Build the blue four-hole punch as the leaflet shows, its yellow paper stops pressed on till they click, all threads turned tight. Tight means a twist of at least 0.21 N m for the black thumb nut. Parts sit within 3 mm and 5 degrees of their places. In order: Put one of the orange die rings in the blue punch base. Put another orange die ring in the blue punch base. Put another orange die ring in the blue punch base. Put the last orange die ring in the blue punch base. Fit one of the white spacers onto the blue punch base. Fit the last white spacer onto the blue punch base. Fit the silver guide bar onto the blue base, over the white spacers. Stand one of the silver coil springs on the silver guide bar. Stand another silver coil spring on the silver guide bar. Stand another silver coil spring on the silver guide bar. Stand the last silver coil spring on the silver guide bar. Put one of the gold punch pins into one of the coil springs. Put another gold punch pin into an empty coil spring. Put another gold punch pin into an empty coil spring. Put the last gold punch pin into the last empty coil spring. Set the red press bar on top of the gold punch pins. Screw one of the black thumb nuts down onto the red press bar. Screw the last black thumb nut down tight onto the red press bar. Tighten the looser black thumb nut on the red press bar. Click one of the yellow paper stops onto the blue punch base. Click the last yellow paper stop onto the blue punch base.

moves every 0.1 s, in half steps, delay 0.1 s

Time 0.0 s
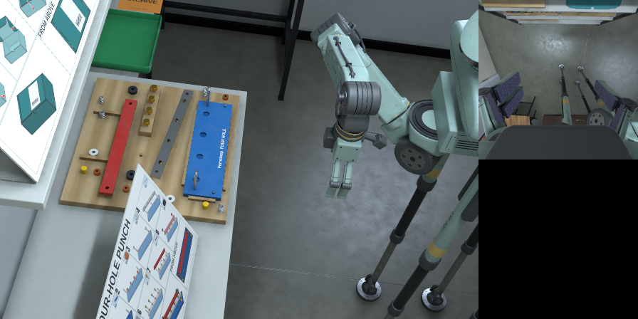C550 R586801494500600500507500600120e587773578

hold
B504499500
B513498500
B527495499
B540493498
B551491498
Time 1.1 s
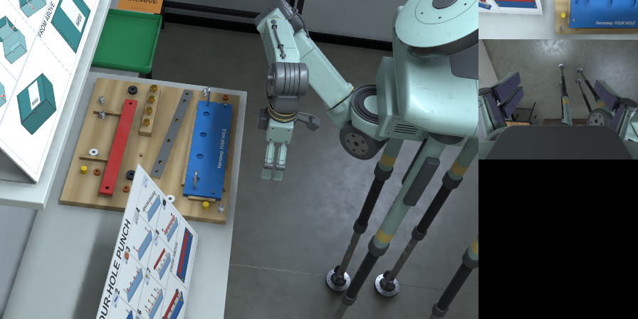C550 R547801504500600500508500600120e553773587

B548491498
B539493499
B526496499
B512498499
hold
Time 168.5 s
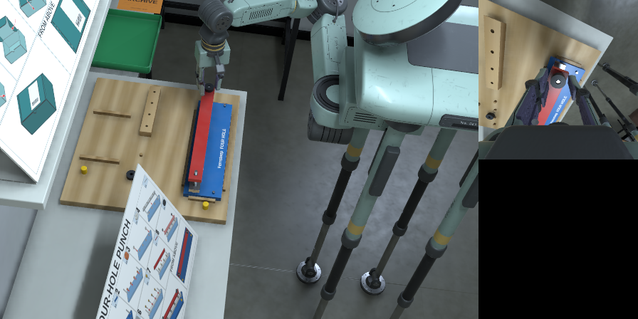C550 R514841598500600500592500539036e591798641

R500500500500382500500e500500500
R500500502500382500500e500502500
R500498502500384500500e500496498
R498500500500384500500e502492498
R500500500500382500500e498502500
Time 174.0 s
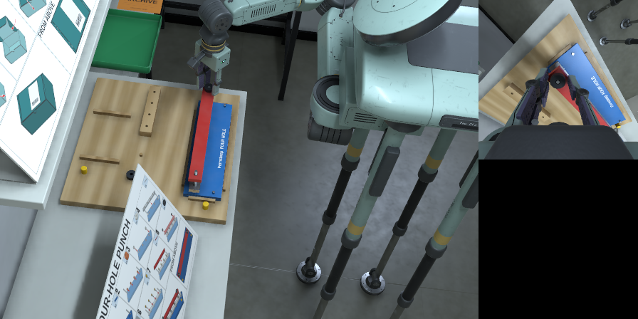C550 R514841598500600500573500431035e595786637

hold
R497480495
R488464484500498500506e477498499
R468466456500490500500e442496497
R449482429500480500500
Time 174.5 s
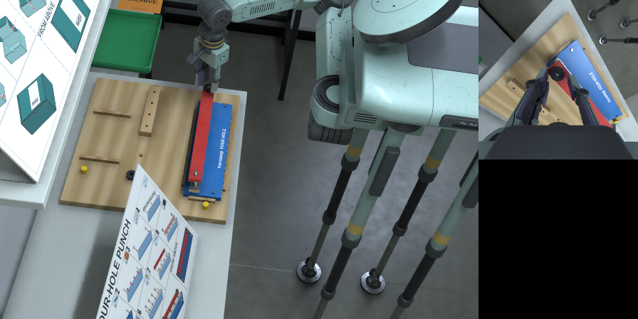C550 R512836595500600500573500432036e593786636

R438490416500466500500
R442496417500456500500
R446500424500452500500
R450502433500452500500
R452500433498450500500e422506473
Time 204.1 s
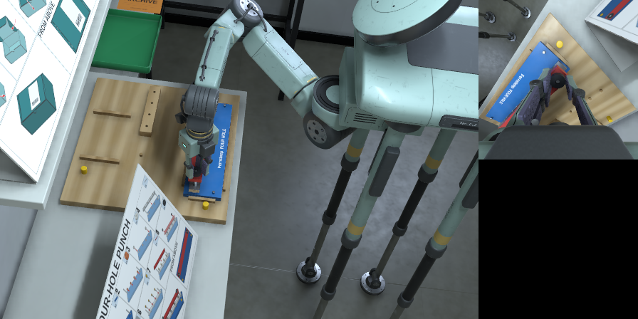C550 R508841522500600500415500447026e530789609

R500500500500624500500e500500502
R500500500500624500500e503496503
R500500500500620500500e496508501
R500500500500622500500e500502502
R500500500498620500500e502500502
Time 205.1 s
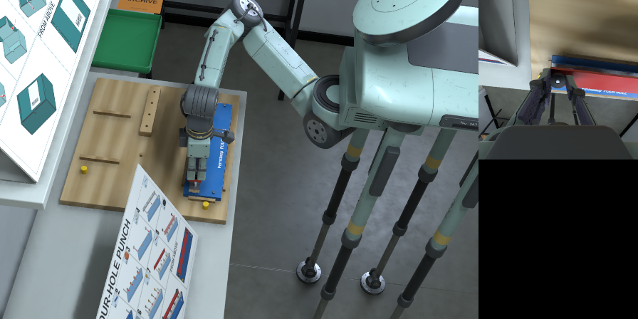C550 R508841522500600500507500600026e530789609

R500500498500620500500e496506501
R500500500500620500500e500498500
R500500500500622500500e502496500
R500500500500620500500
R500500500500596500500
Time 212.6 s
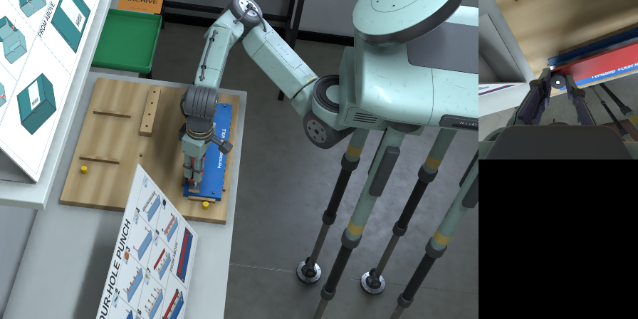C550 R508841522500600500546500589026e530790609

R500500500500506500500
hold
R500500500500508500500
R500500500500544500500e496508501
R500500500500584500500
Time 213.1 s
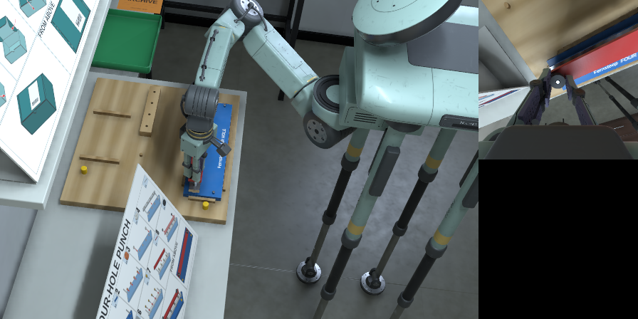C550 R508841522500600500552500585025e530789609

R500500500500606500500e504492499
R498500500500604500500e504494499
R500500502500568500500
hold
R500500500500506502500
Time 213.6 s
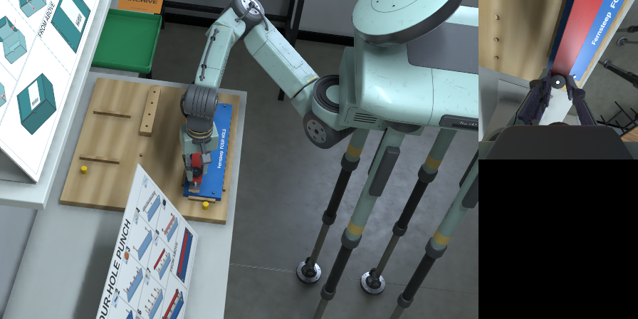C550 R508841522500600500597500525026e531788609

hold
hold
R500500500500500500510
hold
hold
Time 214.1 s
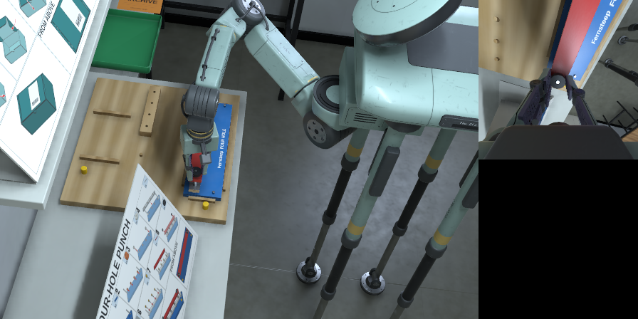C550 R508841522500600500597500524026e531787609

hold
R500500500500494500500
R500500500500458500500
R500500500500420500500
R500500500500402500500
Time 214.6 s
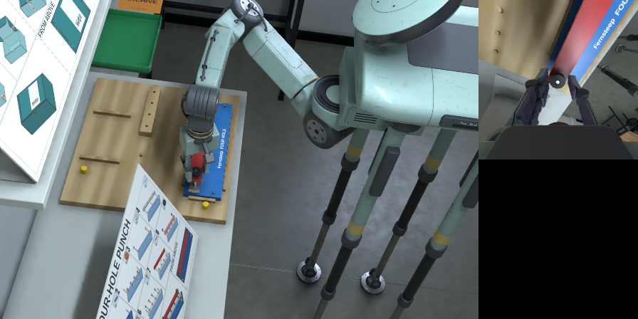C550 R508841522500600500590500543035e530789609

R498500500502398500500
R500500500502396500500e487522495
R500502500500398500500e498504498
R500500500500396500500e502496502
R500500500500396500500e500500498
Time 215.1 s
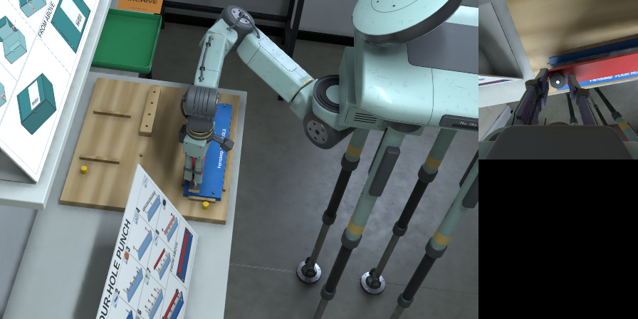C550 R508841522500600500520500598035e526798609

R500500500500398500500e502496500
R500500500500404500479e500500500
R500500500500438500500
hold
hold
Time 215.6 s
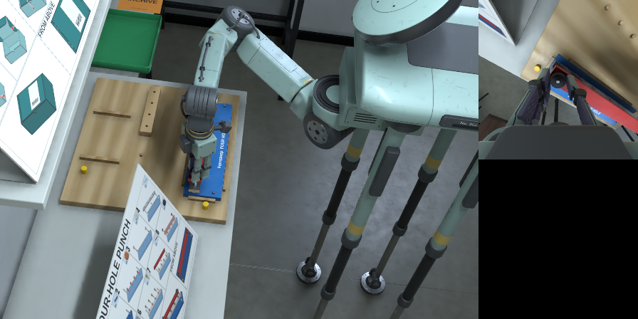C550 R508841522500600500448500586026e526798609

R498500500500500500500
hold
R500500500500508500500
R500500500500540500500e511476502
R500500500500570500500
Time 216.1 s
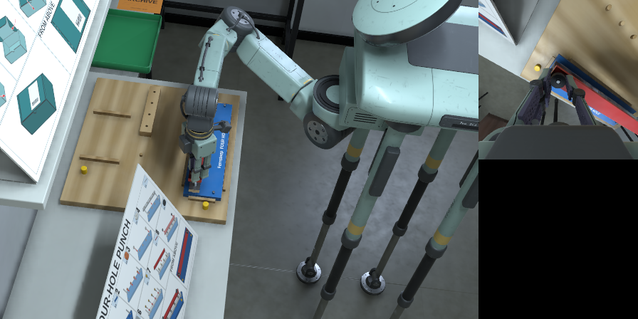C550 R508841522500600500451500587026e526799609

R500500500500558500500
R502500500500524500500
hold
hold
R500500500500544500500
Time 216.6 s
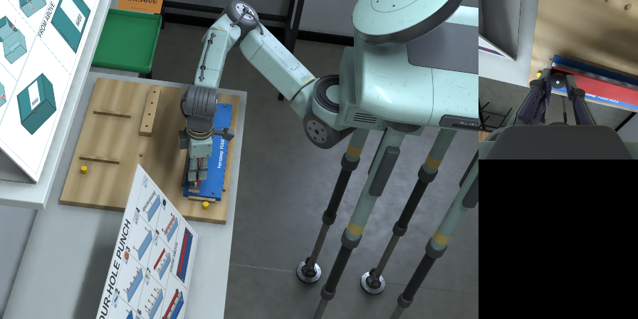C550 R508841522500600500480500598025e528794609

R500500500500588500500
R500500498500608500500e512476499
R498500500500602500500e504492499
R498500500500566500500
R500500500500528500500e498502500
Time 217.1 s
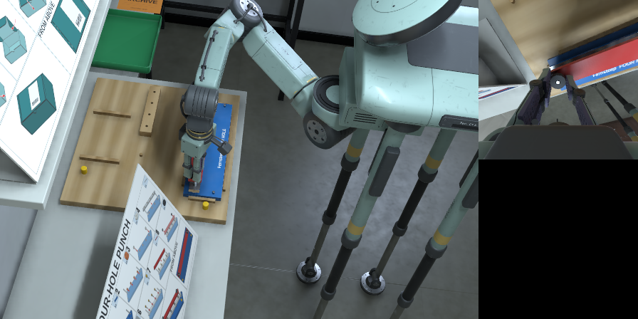C550 R508841522500600500551500586026e530789609

hold
R500500500500502500500
hold
hold
R500500500500502500510
hold
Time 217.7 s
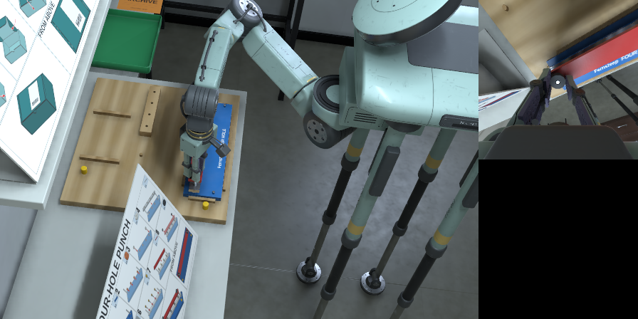C550 R508841522500600500555500583025e530790609

hold
hold
hold
hold
R501480504500498500500
R501460514500496500500
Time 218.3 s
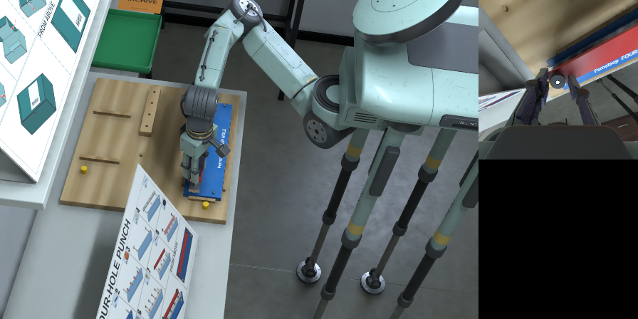C550 R508841522500600500556500583035e530789609

R503462549500482500503
R504476583500464500500
R507490605500436500500e562540574
R509496611500412500500e570544574
R511500610502398500500e562560566
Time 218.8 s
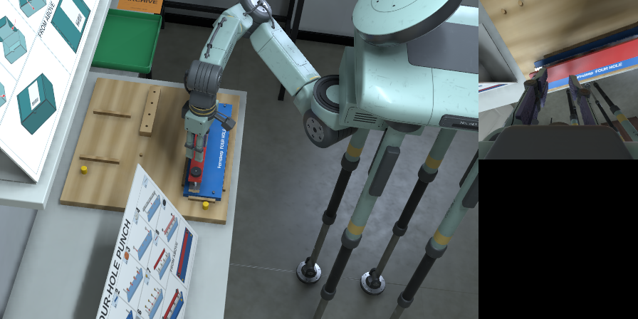C550 R509834537500600500532501595038e539794620

R508502609502392500500e550582556
R506504609502392500500e547586547
R507502603502398500500e561556542
R508502601502398500500e568536536
R508502601502398500500e577518534
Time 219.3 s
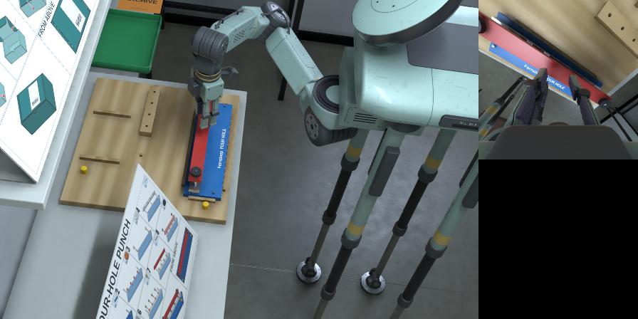C550 R511834565500600499444501583038e554812635

R507504605502406500500e587508532
R508506609502418500500e590502527
R508512597502440500500e584494520
R505522577502466502500e581478512
R503528549502486502500e563474506
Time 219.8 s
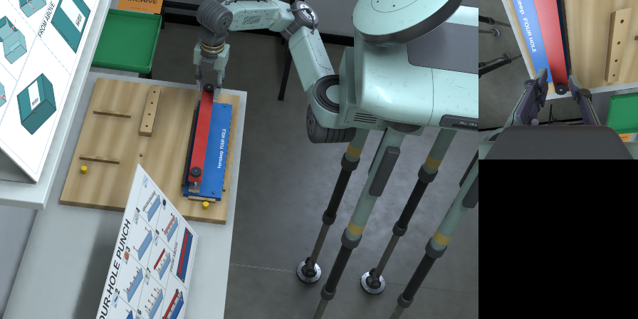C550 R513835591500600499402501521038e576815642

R501528520e535484502
R500520502e515492501
R500510498500500500500e508492500
Re500500500
hold
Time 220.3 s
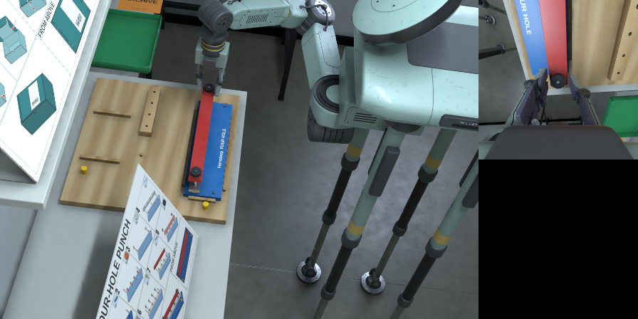C550 R514841598500600500401500515038e585811643

R500498500500500500476
hold
R500500500
hold
hold
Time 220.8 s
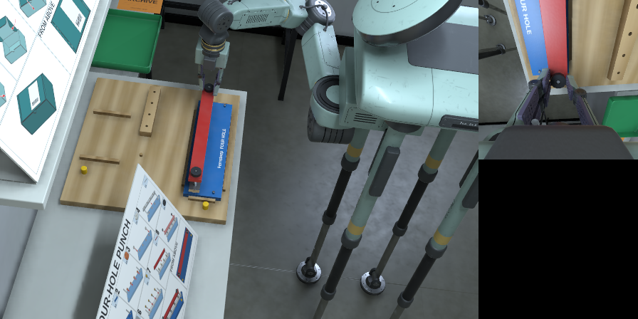C550 R513841598500600500401500515026e585811643

hold
hold
R500500500500524500500e520460496
R500500500500560500500e544404484
R500500500500564500500e539408481
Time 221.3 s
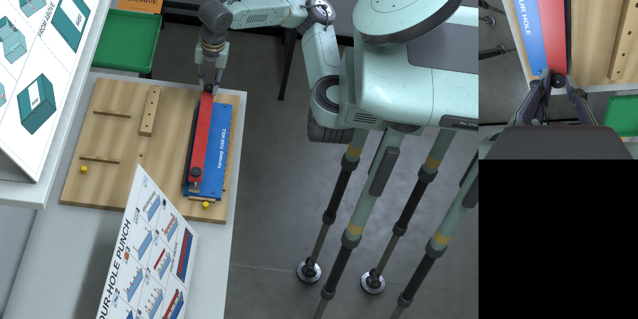C550 R513841598500600500402500521025e586808643

R502500500500536500500
hold
hold
R500500500500544500500e506478492
R500500500500588500500
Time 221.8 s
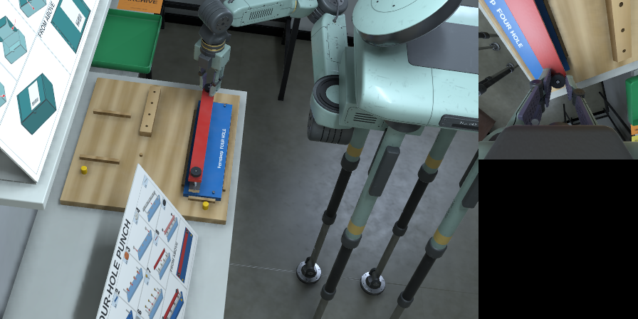C550 R513841598500600500412500548025e591797640

R502502500500606500500e516450482
R502502500500606500500e510476491
R502500500500608500500e501492496
R502500498500608500500e498504500
R500500498500608500500e500496498
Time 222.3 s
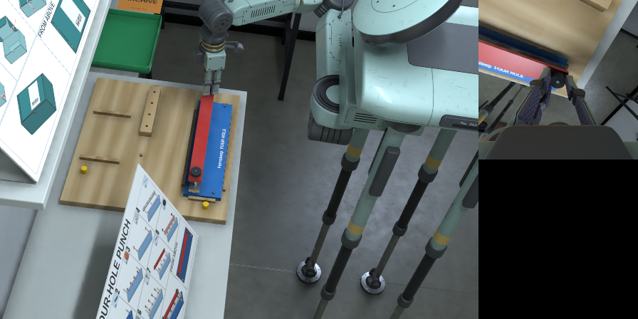C550 R513841598500600500482500598025e594789638

R500500498500608500500e500498500
R500500498500610500500e498504502
R500502498500610500500e500500500
R500502498500610500500e498506502
R500502498500600500500
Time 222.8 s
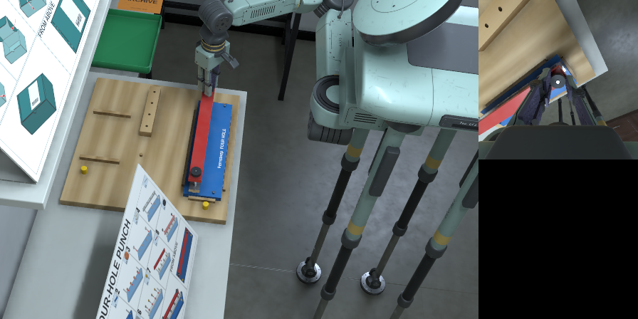C550 R514841598500600500572500570025e594789638

R500500498500566500500
R500500498500526500500
hold
hold
R500500500500544500500e495516507
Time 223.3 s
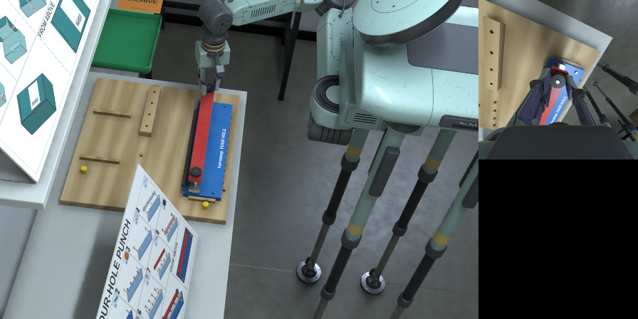C550 R514841598500600500596500528025e595787637

R500500500500588500500e495512505
R498500498500608500500e497508505
R498500498500602500500
R498500500500566502500
R500500500500528502500
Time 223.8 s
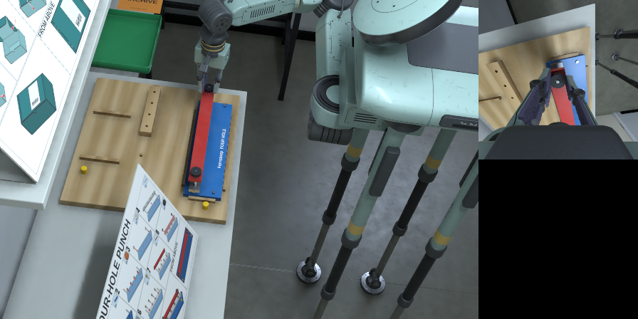C550 R514841598501600500593499463025e594788637

hold
R500500500500502500500
hold
R500500500500500500510
hold
hold
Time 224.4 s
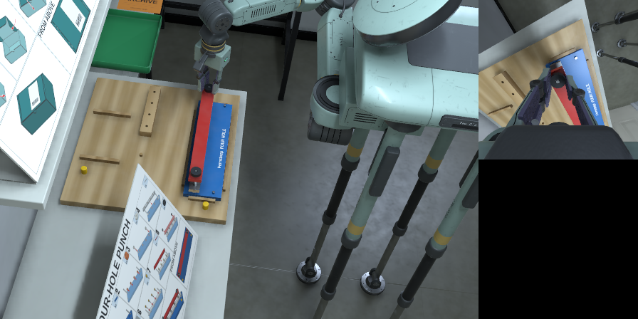C550 R514841598500600500588500452025e595787637

hold
R500500500500494500500
R500500500500456500500
R500500500500414500500
R500502500500392500500e482552519
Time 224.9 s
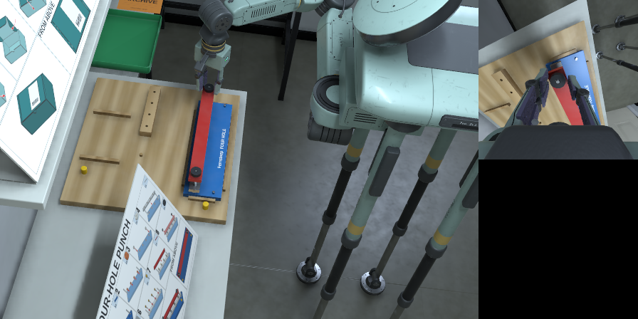C550 R514841598500600500590500456035e594789638

R500502502500388500500
R500500500500386500500e487526507
R498500500500388500500e492508502
R500500500502388500500e502490498
R500500500500390500500e498502500
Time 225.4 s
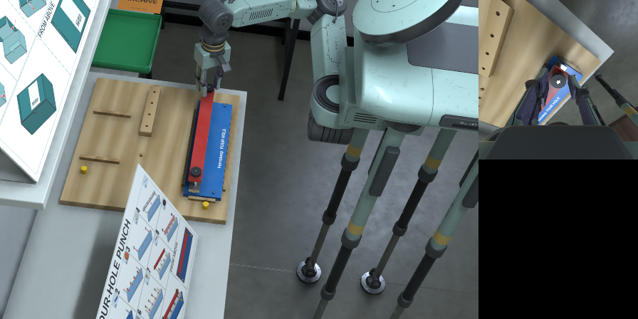C550 R514841598500600500587500550035e591798641

R500500502500388500500e500498498
R500500500500390500500e496508501
R500500500500388500500e500496498
R500500500500388500500e498498498
R500500502500388500500e502492498
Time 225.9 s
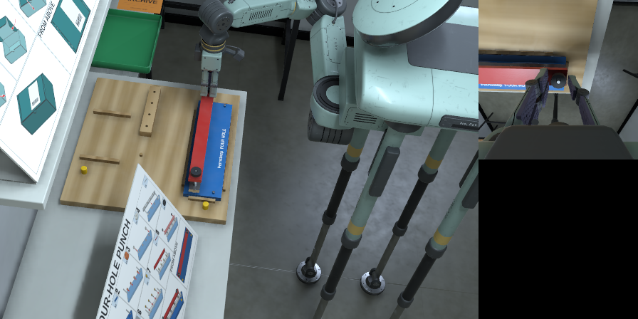C550 R514841598500600500495500600035e591799641

R500500500500390500500e498502500
R500500500500388500500e498502500
R500500498500394500479e500500500
R500500500500432500500
Re502496500
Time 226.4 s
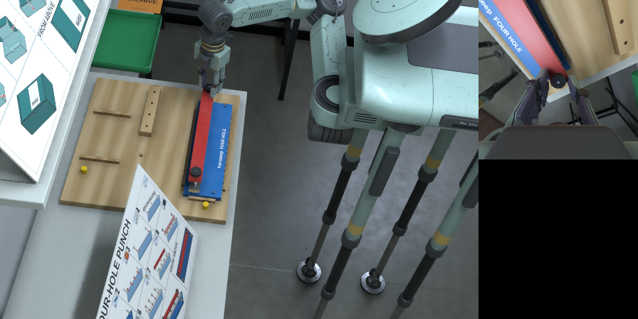C550 R514841598500600500413500550035e591798641

hold
R502500500500500500500
hold
R500500500500506500500
R500500500500540500500
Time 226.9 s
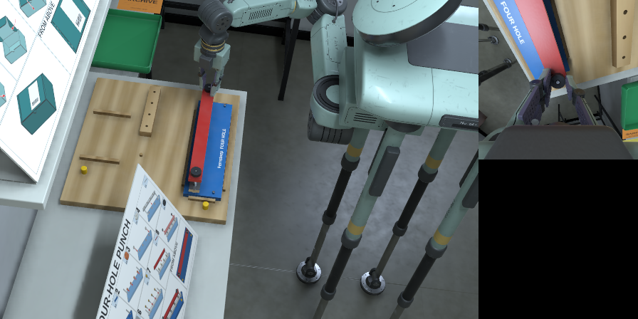C550 R513841598500600500408500540025e591798641

R500500500500570500500e512466489
R502500500500556500500
hold
R500500498500504500500
hold
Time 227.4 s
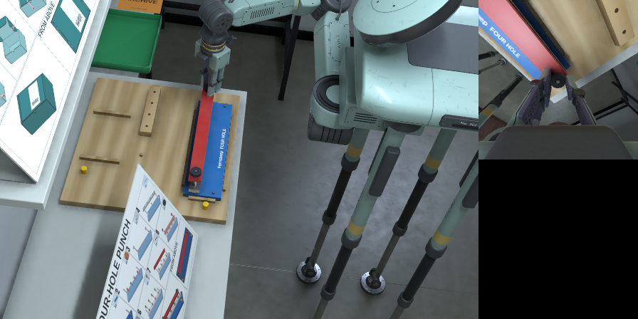C550 R514841598500600500427500568025e593793639

hold
R500500498500550500500
R500500498500598500500e506474490
R498500498500620500500e508476492
R498500500500620500500e502494498
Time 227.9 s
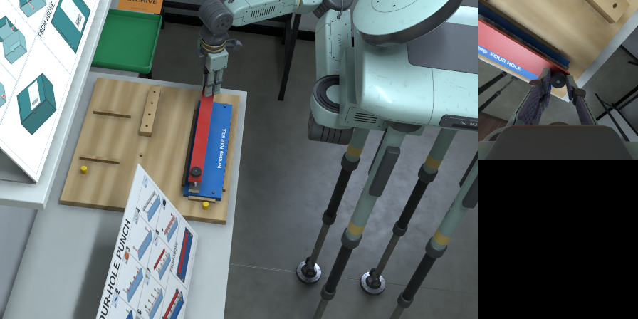C550 R514841598500600500454500589027e594790638

R500500498500622500500e500504502
R500500498500614502500e500504502
R498500500500574502500
R500500500498532500500
hold
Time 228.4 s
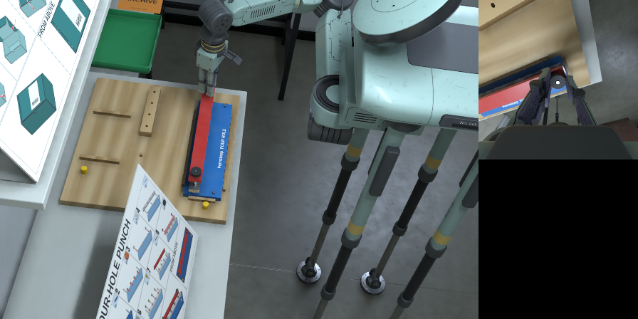C550 R514841598500600501545499589026e594789638

hold
R500498498500546500500e500500500
R500498498500588500500e500496498
R500500498500608500500e498504502
R498500500500602500500
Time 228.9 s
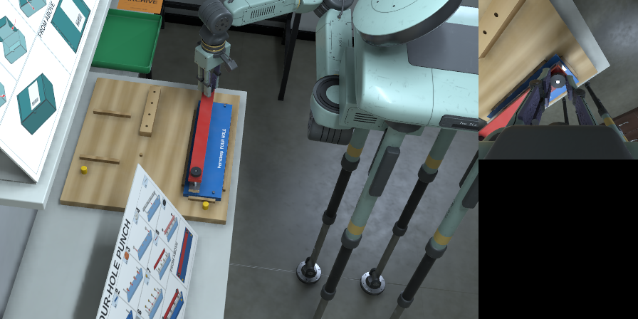C550 R514841598500600500577500563026e594789638

R498500502500566500500
R500500500500528502500
hold
hold
R500500498498512500500e498504500
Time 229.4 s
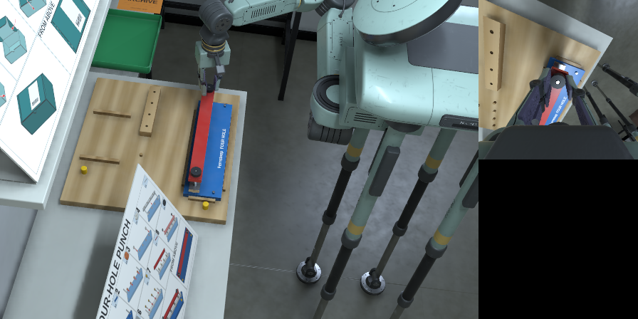C550 R514841598500600501596500529025e595787637

R500500498498522500500e495512503
R498500500500518500500
R498500500500508500500
hold
hold
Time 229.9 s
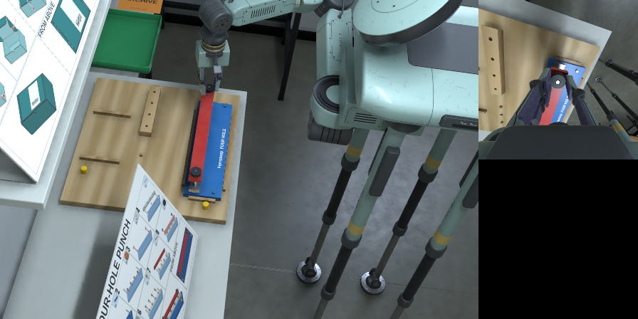C550 R514841598500600500598500519025e594789638

R498500500500512500500
R498500500500522500500
R498500500500518500500
hold
hold
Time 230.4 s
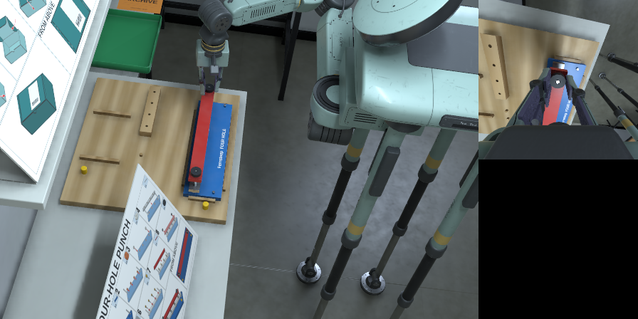C550 R514841598500600500600500509025e594788637

R498500500500514502500e497516507
R498500500500524502500e492526510
R498500500500518500500
hold
hold
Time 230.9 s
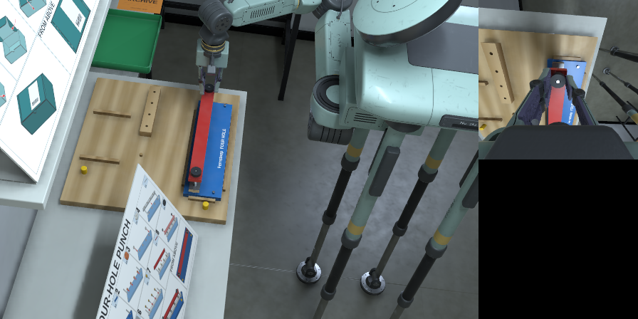C550 R514841597500600500600500498025e593791638

R498500502500512500500
R498500502500522500500
R500500502500520500500
hold
hold
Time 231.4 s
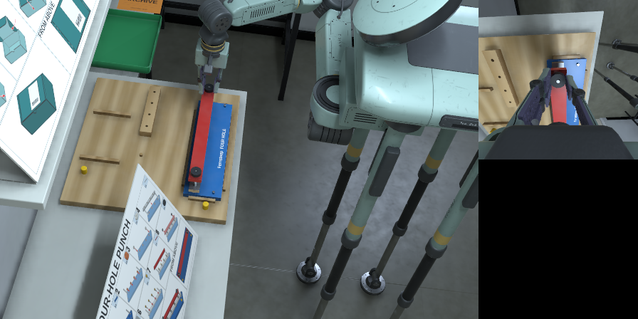C550 R514841597500600499599500488025e594790638

R500500502502512500500
R500500502502522500500
R500500502500518500500
R501500504500510500500
hold
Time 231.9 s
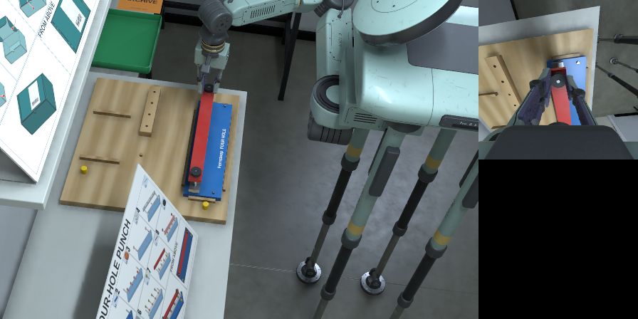C550 R513841597500600500598500478026e594788638

hold
R500500502502502500510
hold
R500500502500502500500
hold
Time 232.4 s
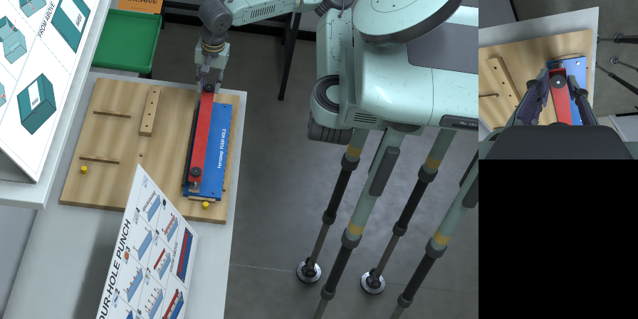C550 R514841598500600500597500477035e594788637

hold
hold
R497478497
R490462490500500500493
R464464469500498500500e443504501
